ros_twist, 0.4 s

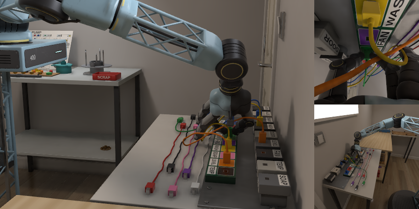R 812 -85 50, 3 58 -82, -100 4 -1, 11, tips 0 -17 175, 30 94 176, 0 17 177, -30 95 176. Base. Camera 799 -1277 394, -17 96 -22, 98 17 0

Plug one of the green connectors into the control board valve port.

twist: {linear: {x: 0.000, y: -0.002, z: 0.002}, angular: {x: 0.00, y: 0.00, z: 0.00}}
gripper: {position: 0.010}
thumb: {thumb_x: 0.000, thumb_y: -0.092, thumb_z: 0.043}
index: {index_x: 0.000, index_y: 0.052, index_z: -0.030}
middle: {middle_x: 0.000, middle_y: 0.124, middle_z: 0.072}
ring: {ring_x: 0.000, ring_y: 0.051, ring_z: -0.029}
cmd_vel: {linear: {x: 0.000, y: 0.000}, angular: {z: 0.000}}
